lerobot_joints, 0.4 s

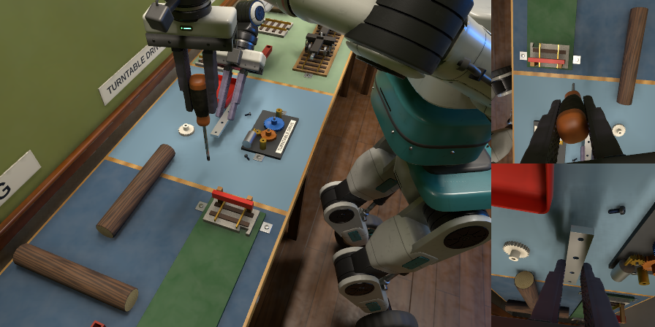R joints 75 57 -90 109 95 -38 156, 493 -98 850, 27 65 -71, -92 38 0, 21. L joints 124 19 -113 72 124 -91 126, 521 120 1054, 0 0 -100, 98 -18 0, 29. Torso joints 310. Base. Camera 450 640 1455, -1 -68 -73, -100 3 -2
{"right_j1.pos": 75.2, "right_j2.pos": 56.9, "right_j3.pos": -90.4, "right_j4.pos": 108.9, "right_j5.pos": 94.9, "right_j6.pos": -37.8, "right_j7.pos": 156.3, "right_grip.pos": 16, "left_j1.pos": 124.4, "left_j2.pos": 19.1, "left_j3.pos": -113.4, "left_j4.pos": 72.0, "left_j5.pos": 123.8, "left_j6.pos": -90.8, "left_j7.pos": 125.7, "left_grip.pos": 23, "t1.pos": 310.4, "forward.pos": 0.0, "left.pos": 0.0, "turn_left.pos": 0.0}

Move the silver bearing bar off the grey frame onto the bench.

{"right_j1.pos": 71.5, "right_j2.pos": 55.7, "right_j3.pos": -91.4, "right_j4.pos": 106.6, "right_j5.pos": 93.6, "right_j6.pos": -34.6, "right_j7.pos": 154.0, "right_grip.pos": 0, "left_j1.pos": 124.5, "left_j2.pos": 19.1, "left_j3.pos": -113.4, "left_j4.pos": 71.9, "left_j5.pos": 123.9, "left_j6.pos": -90.9, "left_j7.pos": 125.7, "left_grip.pos": 0, "t1.pos": 310.5, "forward.pos": 0.1, "left.pos": 0.2, "turn_left.pos": 0.0}
